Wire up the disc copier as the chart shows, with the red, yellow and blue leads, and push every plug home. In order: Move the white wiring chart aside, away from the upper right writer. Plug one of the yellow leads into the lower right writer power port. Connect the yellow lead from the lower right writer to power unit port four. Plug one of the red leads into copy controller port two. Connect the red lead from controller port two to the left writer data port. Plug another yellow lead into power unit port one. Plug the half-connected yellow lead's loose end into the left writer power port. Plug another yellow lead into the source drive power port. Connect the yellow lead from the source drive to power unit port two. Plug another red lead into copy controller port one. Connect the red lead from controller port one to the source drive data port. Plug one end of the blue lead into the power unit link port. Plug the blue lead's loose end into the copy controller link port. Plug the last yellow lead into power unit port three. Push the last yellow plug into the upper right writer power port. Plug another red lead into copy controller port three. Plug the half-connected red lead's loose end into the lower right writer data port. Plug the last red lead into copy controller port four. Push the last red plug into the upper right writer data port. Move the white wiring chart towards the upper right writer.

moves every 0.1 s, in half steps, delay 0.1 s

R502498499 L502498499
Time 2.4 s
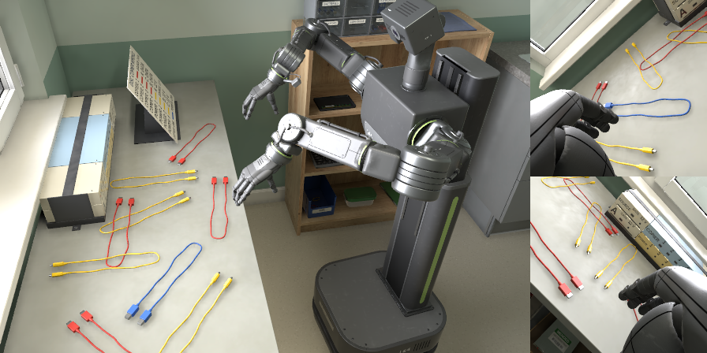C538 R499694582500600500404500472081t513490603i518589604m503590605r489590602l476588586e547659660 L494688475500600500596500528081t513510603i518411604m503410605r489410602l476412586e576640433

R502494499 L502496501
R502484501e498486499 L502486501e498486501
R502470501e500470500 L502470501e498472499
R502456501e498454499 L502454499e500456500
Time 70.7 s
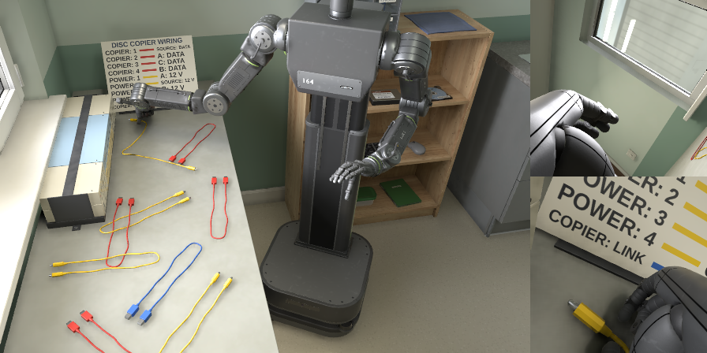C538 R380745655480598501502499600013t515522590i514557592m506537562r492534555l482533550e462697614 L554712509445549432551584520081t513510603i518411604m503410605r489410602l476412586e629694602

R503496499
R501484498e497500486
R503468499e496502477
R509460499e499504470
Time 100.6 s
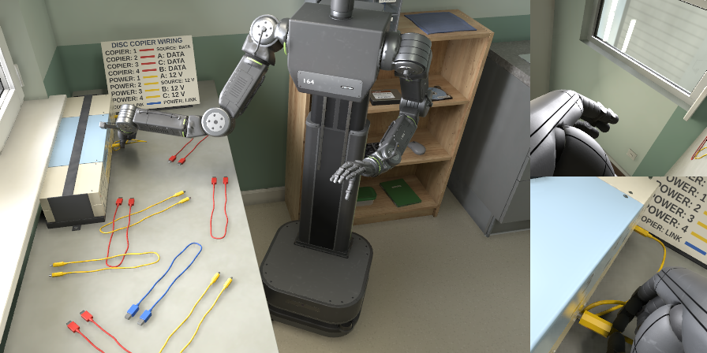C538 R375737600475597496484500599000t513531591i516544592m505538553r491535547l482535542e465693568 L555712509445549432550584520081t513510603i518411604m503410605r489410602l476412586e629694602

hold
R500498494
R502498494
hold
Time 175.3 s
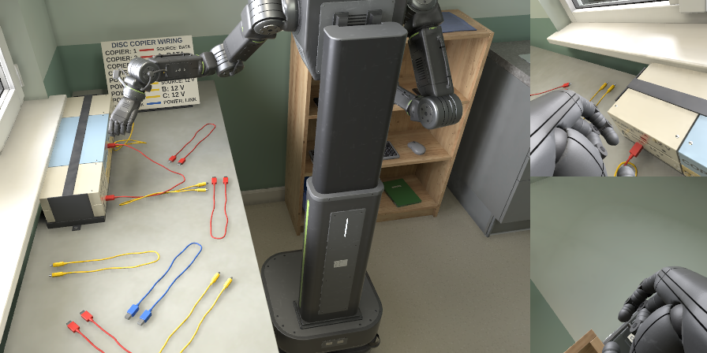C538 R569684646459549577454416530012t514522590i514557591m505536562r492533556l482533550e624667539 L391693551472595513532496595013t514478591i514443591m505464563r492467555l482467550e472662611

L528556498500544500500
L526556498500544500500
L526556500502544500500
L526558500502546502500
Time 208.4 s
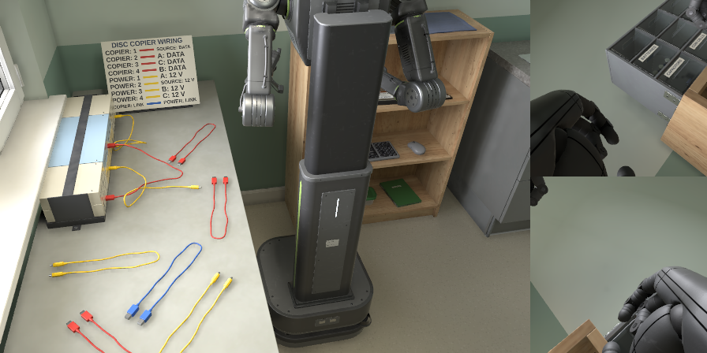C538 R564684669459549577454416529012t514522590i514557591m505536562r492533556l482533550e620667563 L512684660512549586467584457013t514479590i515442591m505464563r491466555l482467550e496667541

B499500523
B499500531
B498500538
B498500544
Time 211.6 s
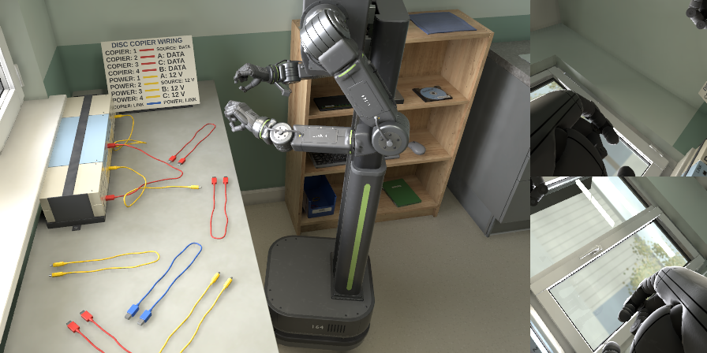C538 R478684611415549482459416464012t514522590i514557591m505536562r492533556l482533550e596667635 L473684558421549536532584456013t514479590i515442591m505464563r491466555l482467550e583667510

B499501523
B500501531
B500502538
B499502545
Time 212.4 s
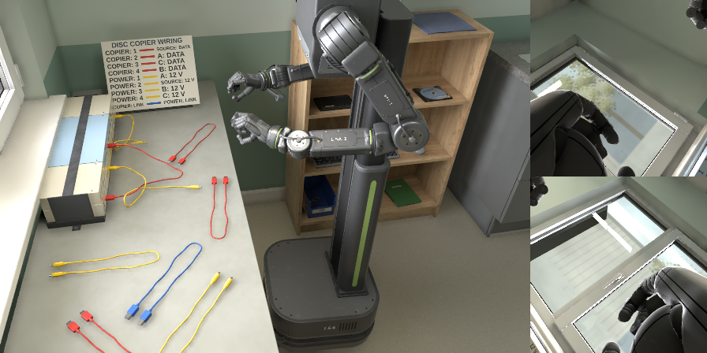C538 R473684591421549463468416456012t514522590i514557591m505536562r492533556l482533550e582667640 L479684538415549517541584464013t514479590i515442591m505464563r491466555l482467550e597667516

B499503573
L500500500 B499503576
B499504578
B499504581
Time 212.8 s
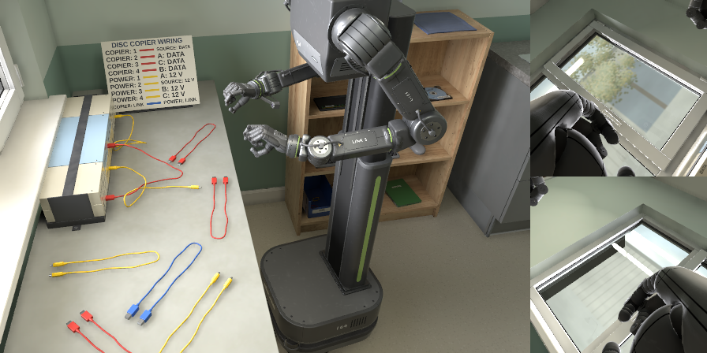C538 R472684570431549447479416450012t514522590i514557591m505536562r492533556l482533550e568667642 L490684520413549498548584474013t514479590i515442591m505464563r491466555l482467550e610667524

B499503582
B499503582
B499504582
B499504581
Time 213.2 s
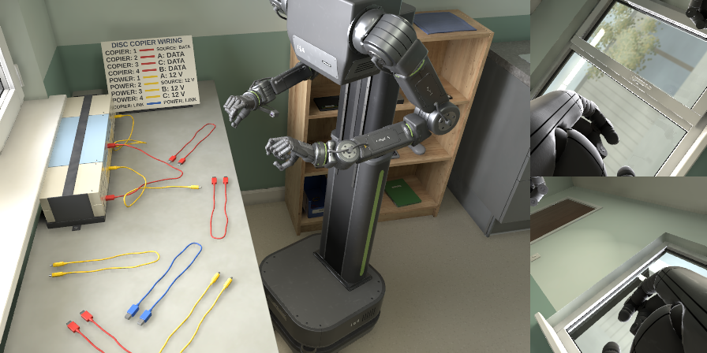C538 R476684547446549432492416446012t514522590i514557591m505536562r492533556l482533550e552667641 L506684503416549477553584487013t514479590i515442591m505464563r491466555l482467550e621667537

B498503579
B499503576
B499503572
B499503568
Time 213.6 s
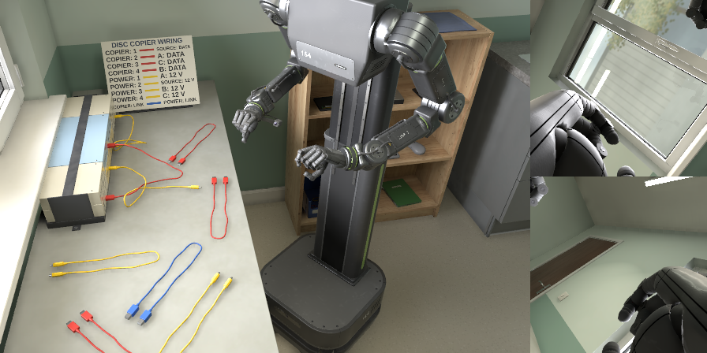C538 R486684527464549421505416446012t514522590i514557591m505536562r492533556l482533550e537667636 L526684491424549457554584500013t514479590i515442591m505464563r491466555l482467550e629667551

B499503563
B499502558
B499502552
B500502545
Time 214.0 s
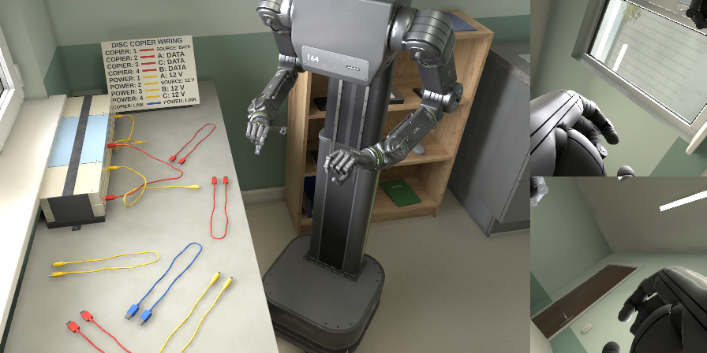C538 R498684512480549415515416448012t514522590i514557591m505536562r492533556l482533550e526667629 L543684485434549443553584511013t514479590i515442591m505464563r491466555l482467550e633667564

B500502538
B500501531
B500501523
B500501515
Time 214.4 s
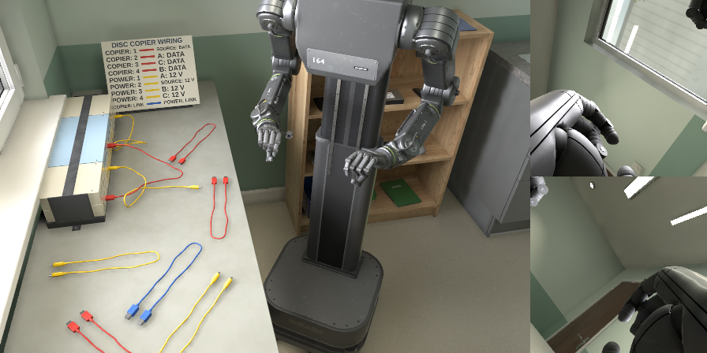C538 R506684505491549413522416450012t514522590i514557591m505536562r492533556l482533550e520667624 L554684483441549436552584517013t514479590i515442591m505464563r491466555l482467550e634667573

B500500507
hold
hold
hold
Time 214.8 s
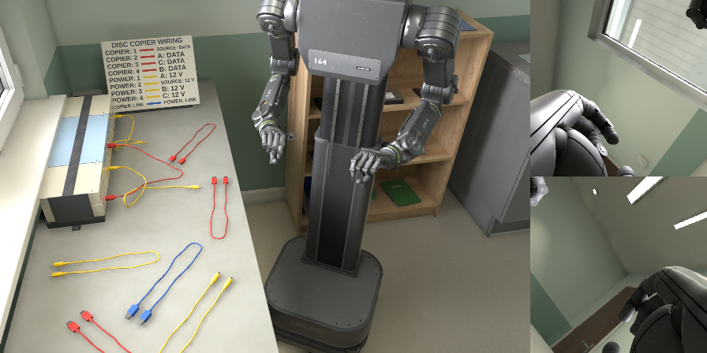C538 R508684503493549413523416451012t514522590i514557591m505536562r492533556l482533550e519667622 L557684483443549434551584519013t514479590i515442591m505464563r491466555l482467550e634667574

hold
hold
E494501
E479501
E458502
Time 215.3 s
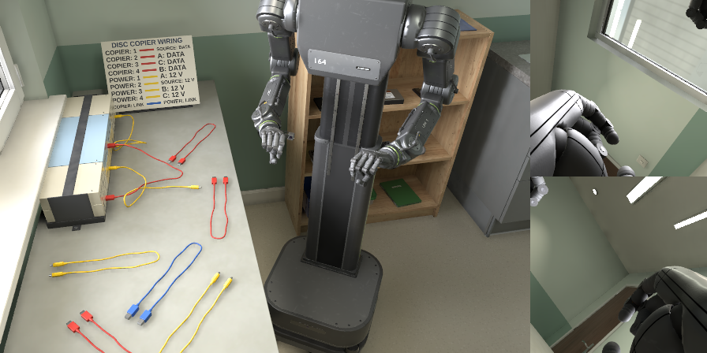C538 R508684503493549413523416451012t514522590i514557591m505536562r492533556l482533550e519667622 L557684483443549434551584519013t514479590i515442591m505464563r491466555l482467550e634667574

E433502
E409503
E387504
E367504
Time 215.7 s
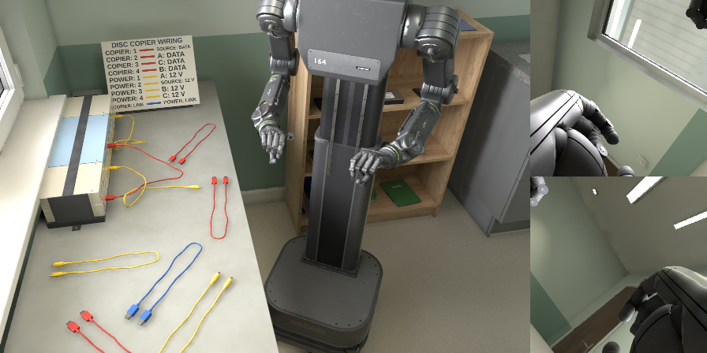C538 R508684503493549413523416451012t514522590i514557591m505536562r492533556l482533550e519667622 L557684483443549434551584519013t514479590i515442591m505464563r491466555l482467550e634667574

E350505
E337505
E328506
E322506
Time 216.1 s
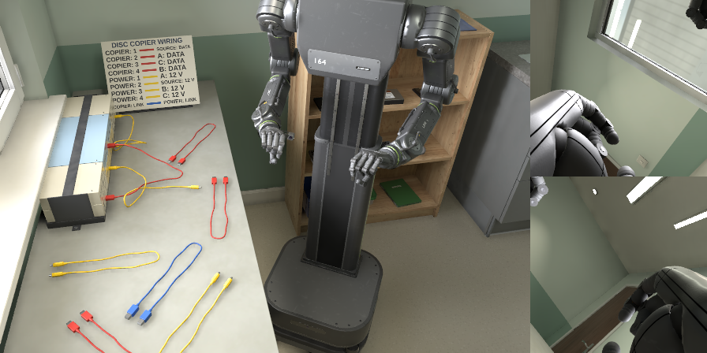C538 R508684503493549413523416451012t514522590i514557591m505536562r492533556l482533550e519667622 L557684483443549434551584519013t514479590i515442591m505464563r491466555l482467550e634667574

E321506
E324506
E331506
E342505
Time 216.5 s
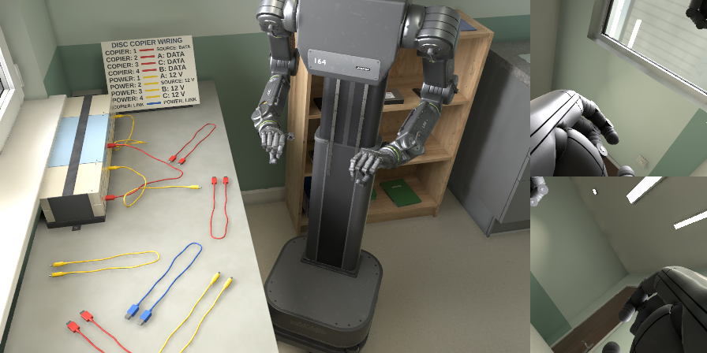C538 R508684503493549413523416451012t514522590i514557591m505536562r492533556l482533550e519667622 L557684483443549434551584519013t514479590i515442591m505464563r491466555l482467550e634667574

E357505
E375504
E396503
E420503
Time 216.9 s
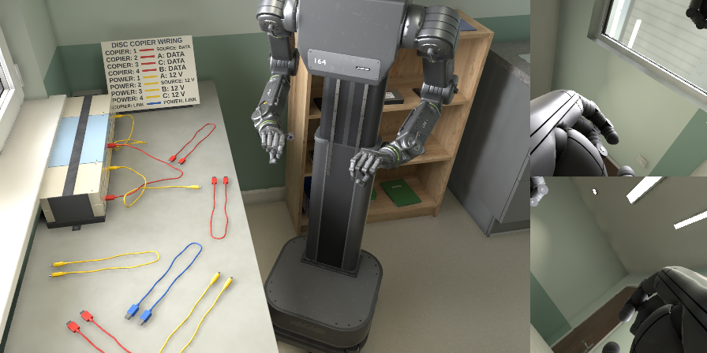C538 R508684503493549413523416451012t514522590i514557591m505536562r492533556l482533550e519667622 L557684483443549434551584519013t514479590i515442591m505464563r491466555l482467550e634667574

E446502
E470501
hold
hold
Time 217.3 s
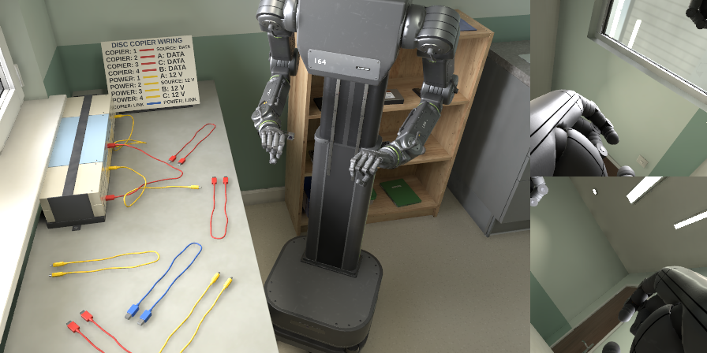C538 R508684503493549413523416451012t514522590i514557591m505536562r492533556l482533550e519667622 L557684483443549434551584519013t514479590i515442591m505464563r491466555l482467550e634667574

hold
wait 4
R492504500502502500500
R476512503504508498500e492498504
R452524508508516496500e482498505
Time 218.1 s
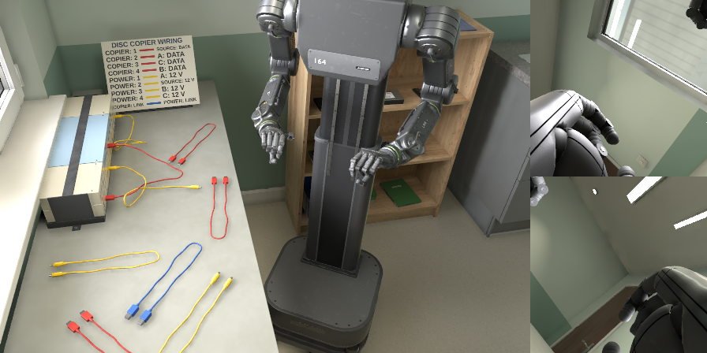C538 R507684503493549413523416450012t514522590i514557591m505536562r492533556l482533550e519667622 L557684483443549434551584519013t514479590i515442591m505464563r491466555l482467550e634667574

R427536513514522495500e474496509
R403550522520530493500e466494511
R383564531526536491500e457492512
R366576542534540489500e451490514
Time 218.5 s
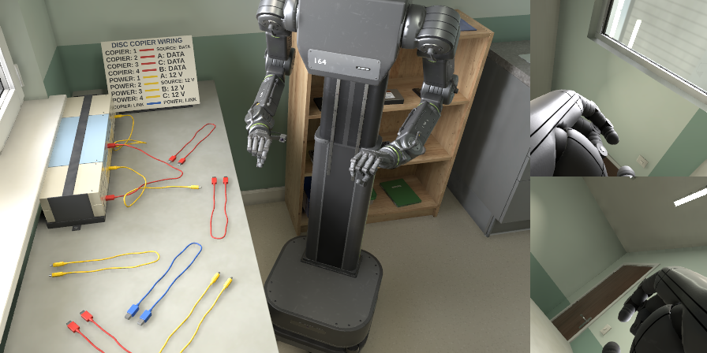C538 R495690505484556419513420442012t514522590i514557591m505536562r492533556l482533550e514666624 L557684483443549434551584519013t514479590i515442591m505464563r491466555l482467550e634667574

R355586556543542488500e445488514
R353590570549542484500e441484513
R358590580555538480500e437482513
R368584588557532476500e435478511
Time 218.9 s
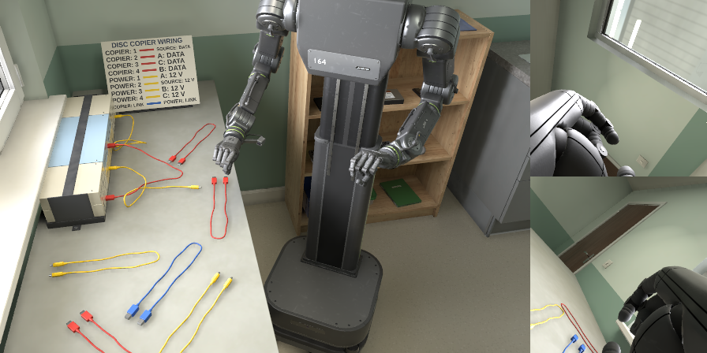C538 R469706516472575440491436424012t514522590i514557591m505536562r492533556l482533550e503664626 L557684483443549434551584518013t514479590i515442591m505464563r491466555l482467550e634667574

R384574591557524472500e436476509
R402556586551514468500e438476505
R423536577546506466500e440476503
R443516564538498464500e442474499
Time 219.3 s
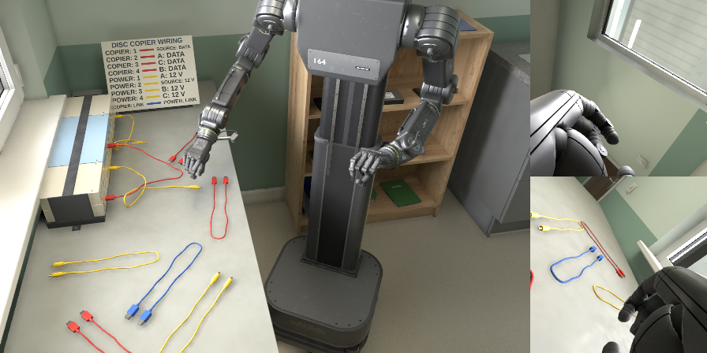C538 R447721533480594474469468410012t514522590i514557591m505536562r492533556l482533550e491659628 L556684483443549434551584518013t514479590i515442591m505464563r491466555l482467550e634667574

R460498550530494463500e446474498
R470482535520490465500e450476496
R481472523511486468500e456478496
R487468511505484472500e462480496
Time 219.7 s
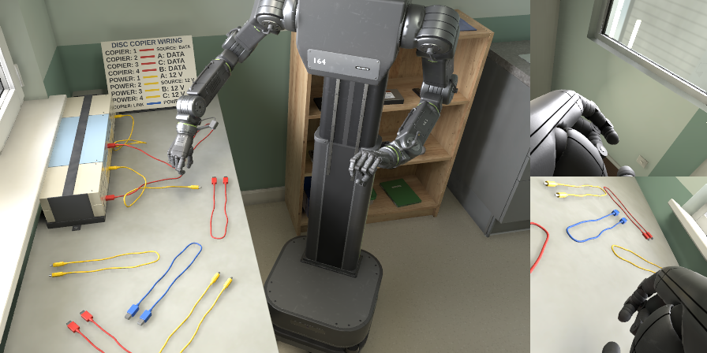C538 R439722544503600493468494406012t514522590i514557591m505536562r492533556l482533550e480654628 L556684483443549434551584518013t514479590i515442591m505464563r491466555l482467550e634667574

R494470506501486478500e470484495
R498474502499490484500
R500482500498494490500
hold
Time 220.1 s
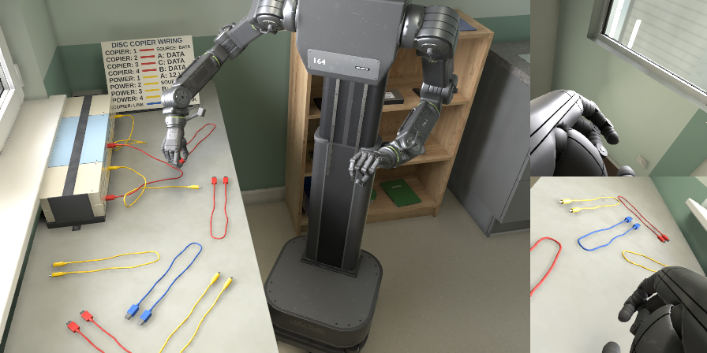C538 R438717546518598495476500403012t514522590i514557591m505536562r492533556l482533550e475651628 L556684483443549434551584518013t514479590i515442591m505464563r491466555l482467550e634667574

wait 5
R502498498
hold
hold
R502504500
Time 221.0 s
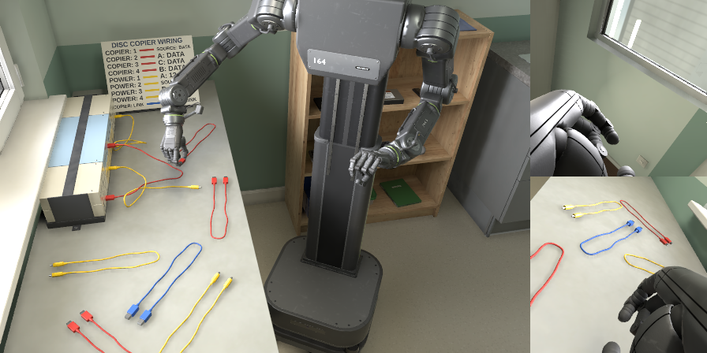C538 R438715546520598495477500403012t514522590i514557591m505536562r492533556l482533550e474651627 L556684483443549434551584518013t514479590i515442591m505464563r491466555l482467550e634667574

R504528504500496500500
R504558508500490500500
R503588514502484500500
R505604516502482500500
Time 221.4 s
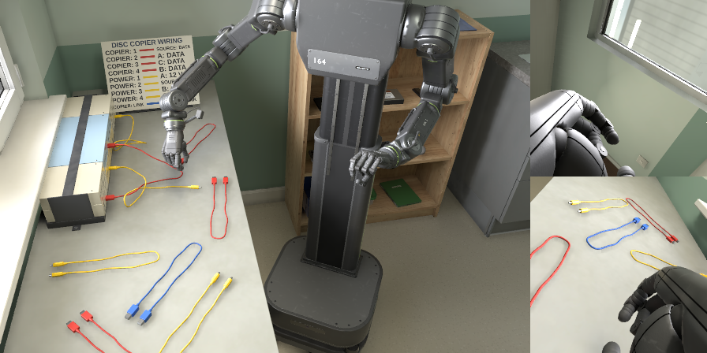C538 R438722547521598496481500402012t514522590i514557591m505536562r492533556l482533550e474653626 L556684483443549434551584518013t514479590i515442591m505464563r491466555l482467550e634667574

R505602516500484502500
R505588512500486502500
R504564506
R502542502
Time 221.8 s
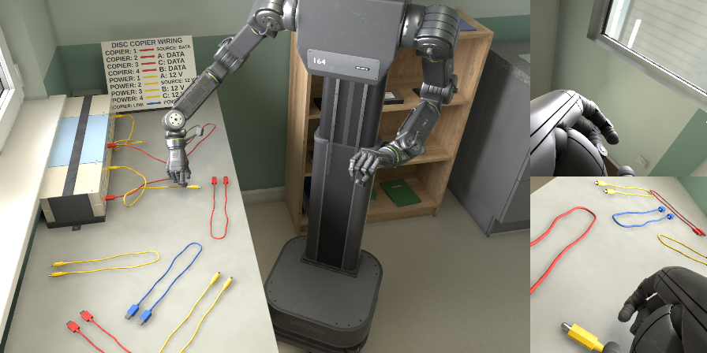C538 R439740549521598498491500400012t514522590i514557591m505536562r492533556l482533550e475660619 L556684483443549434551584519013t514479590i515442591m505464563r491466555l482467550e634667574

R500524500
R502516500t500503500i500497500
R502510500t500505500i500495500
R502506500
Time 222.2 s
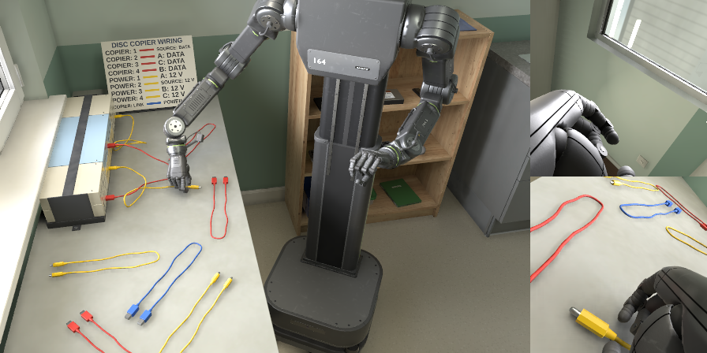C538 R439745550521598498492500400010t514523590i514556592m505536562r492533556l482533550e476663615 L556684483443549434551584519013t514479590i515442591m505464563r491466555l482467550e634667574

Ri500495500
Ri500495500
Rt500501500i500495500
Rt500502500i501495500
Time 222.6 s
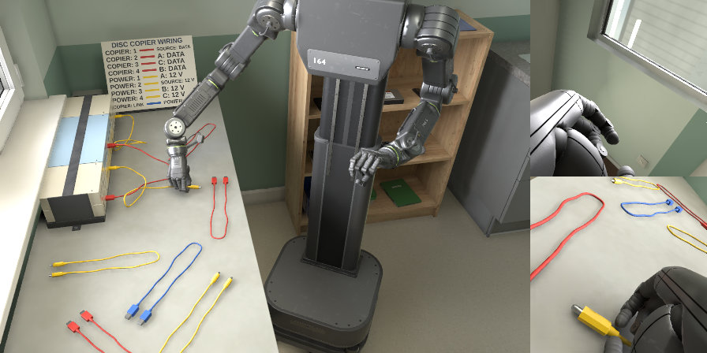C538 R439746550521598498491500400004t514527590i515549592m505536562r492533556l482533550e476664615 L556684483443549434551584519013t514479590i515442591m505464563r491466555l482467550e634667574

Rt500503500i501495500
Rt500504500i501495499
Rt500504500
Rt501503498i501496498
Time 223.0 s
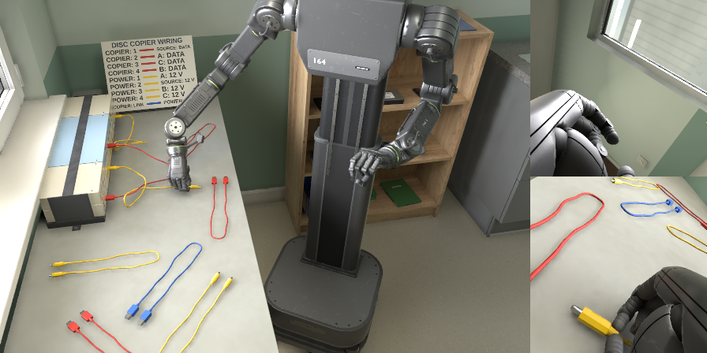C538 R439746550521598498491500400000t514529591i516545592m505536562r492533556l482533550e476664615 L556684483443549434551584519013t514479590i515442591m505464563r491466555l482467550e634667574

Rt502510494i502490493m500500498r500500498l500500498
Rt502516490i503484489m500500497l501500498
R502494500t502517490i503484489r500500497
R502486500i504484489m500500497l501501498
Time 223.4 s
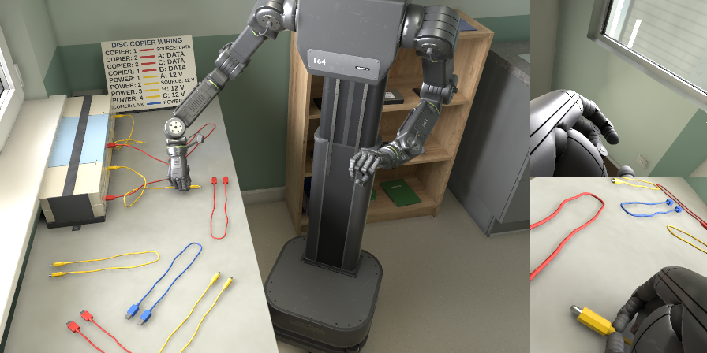C538 R439746550521598498491500400000t515531590i516543591m506537560r492533554l482533548e476664615 L556684483443549434551584519013t514479590i515442591m505464563r491466555l482467550e634667574

R500476500t503518489i504484488r500500498
R502470498m500500497r500500498l500500498
R502464498r500500498l500500498
R502462498m500500497r500500498
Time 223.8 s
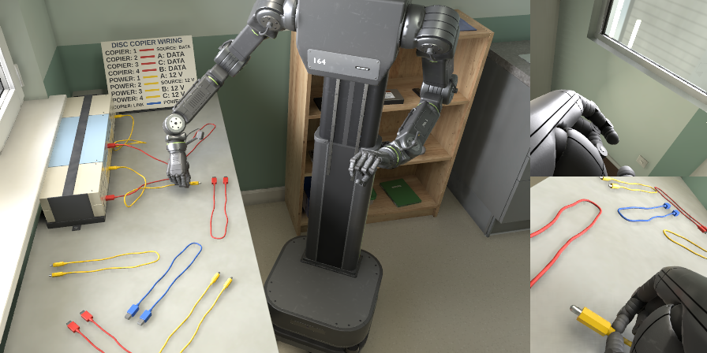C538 R439742550520598498491500400000t515531590i516543592m506537557r492533551l482533546e475662617 L556684483443549434551584518013t514479590i515442591m505464563r491466555l482467550e634667574

R502472498
Rm500500498r500500498l500500498
hold
hold
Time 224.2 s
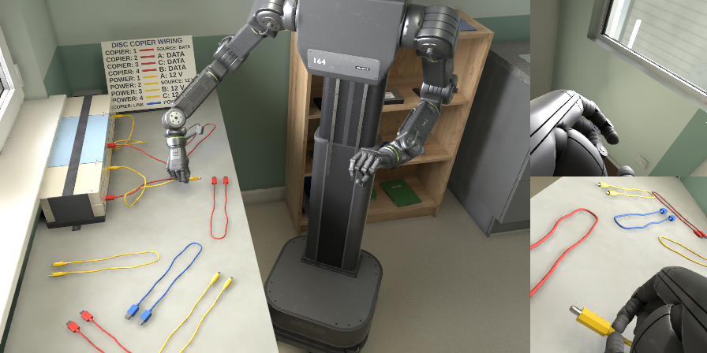C538 R439737550520598498491500400000t515531590i516543592m506537554r492533549l482533544e475660620 L556684483443549434551584518013t514479590i515442591m505464563r491466555l482467550e634667574

R498494500500508500500m500501499r500501499l500501499
R494490500500518500500
R488486497498530500500
R482484497498538500500
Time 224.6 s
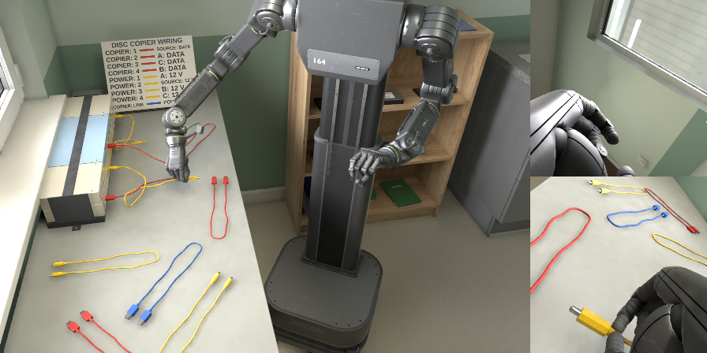C538 R438736550520598497484500401000t515531590i516543592m506538553r492534548l482534543e475659620 L556684483443549434551584519013t514479590i515442591m505464563r491466555l482467550e634667574

R478484495498544500500r499501499l500501500
R476488497500546500500
R476492495500546500500
R474492495498546502500
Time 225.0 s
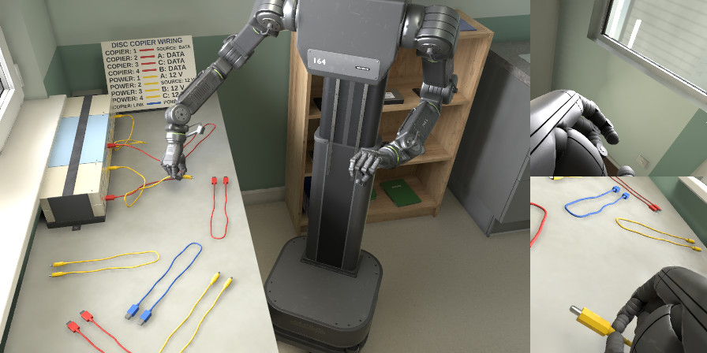C538 R434734549519598491458500409000t514531590i516543592m506538553r491535547l482535543e479659623 L556684483443549434551584518013t514479590i515442591m505464563r491466555l482467550e634667574

R474492495498546502500
R474492495498546502500
R474492495500546500500
R476494495500546500500
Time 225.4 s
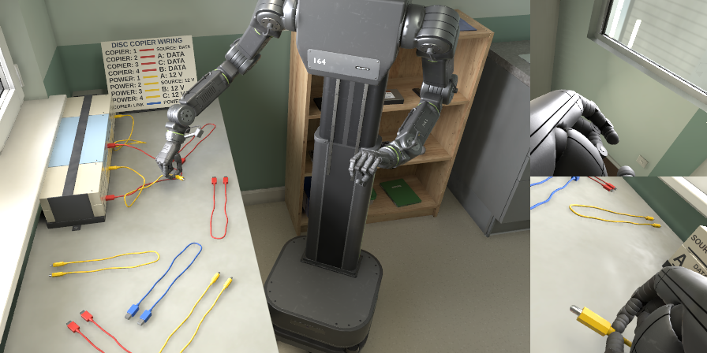C538 R428733548515598485434499425000t514531590i516543592m506538553r491535547l482535543e484663622 L556684483443549434551584519013t514479590i515442591m505464563r491466555l482467550e634667574

R476494495500546502500
R476496495500546502500
R474496495500546502500
R474496495500546500500
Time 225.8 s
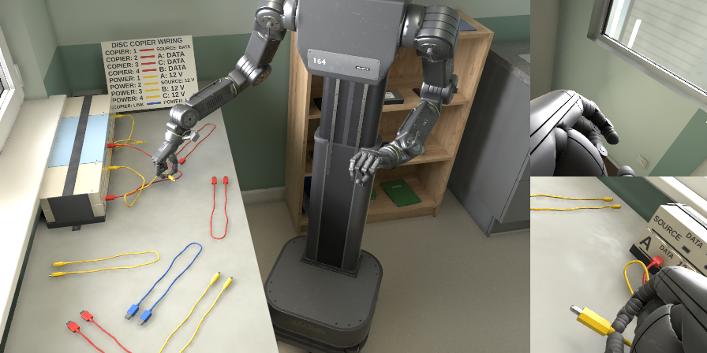C538 R424732547510598480415498447000t514531590i516543592m506538553r491535547l482535543e493670616 L556684483443549434551584519013t514479590i515442591m505464563r491466555l482467550e634667574

R476498495500546500500
R476498495500546500500e524528451
R476498495500546500500e510518462
R474496495500544500500e497512470
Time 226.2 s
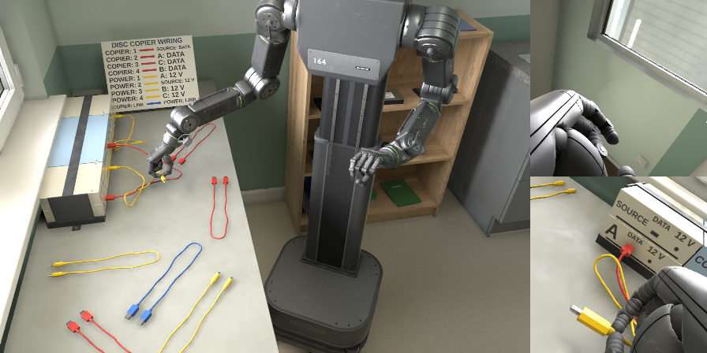C538 R418731546504597478403498474000t514531590i516543592m506538553r491535547l482535543e500677606 L556684483443549434551584519013t514479590i515442591m505464563r491466555l482467550e634667574

R474496495500544502500e493512470
R474496493500546502500e489510472
R476498493500546502500e485508471
R474496493500546500500e479506471
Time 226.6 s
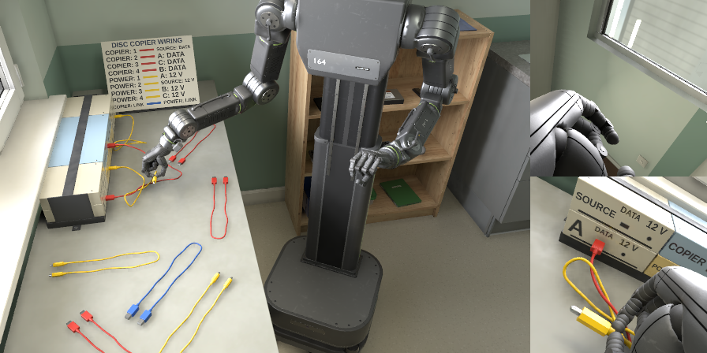C538 R413731545497597477400498503000t514531590i516543592m506538553r491535547l482535543e499679600 L556684483443549434551584519013t514479590i515442591m505464563r491466555l482467550e634667574

R474496495498546500500e477506467
R474496495498546500500e482510457
R474498495500546500500e480508457
R476498493500546500500e478506453
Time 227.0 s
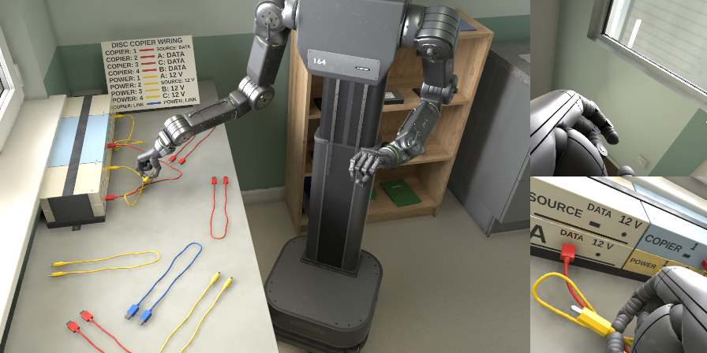C538 R408730544491597477405498532000t514531590i516543592m506538553r491535547l482535543e495680594 L556684483443549434551584519013t514479590i515442591m505464563r491466555l482467550e634667574

R474496493500546502500e480504447
R474496493500546500500
R474498495500546500500
R476498495500544500500
